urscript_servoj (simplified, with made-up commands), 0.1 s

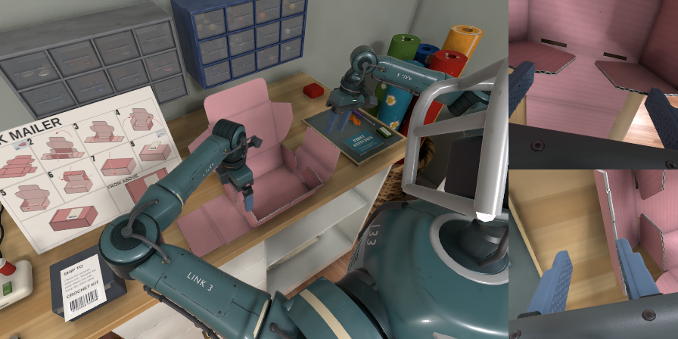R joints 95 53 -78 97 -75 95 -135, 470 -226 164, 0 24 -97, -2 97 24, 44. L joints 101 34 -96 97 -80 89 -27, 465 128 101, -2 -1 -100, -100 -1 2, 108. Torso joints 427. Base. Camera 29 325 706, 59 -34 -73, -54 -84 -4
right: servoj([1.6536, 0.9212, -1.3623, 1.6848, -1.3154, 1.6664, -2.3501])
right: rq_move(154)
left: servoj([1.7570, 0.5973, -1.6796, 1.6928, -1.3971, 1.5508, -0.4776])
left: rq_move(6)
set_torso([0.427])
set_base([0.000, 0.000, 0.0000])

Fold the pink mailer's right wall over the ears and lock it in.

right: servoj([1.5672, 1.0497, -1.3108, 1.6197, -1.2225, 1.6105, -2.5382])
left: servoj([1.7377, 0.6047, -1.7035, 1.7218, -1.4447, 1.5147, -0.4593])
left: rq_move(4)
set_torso([0.426])
set_base([0.000, 0.000, -0.0003])
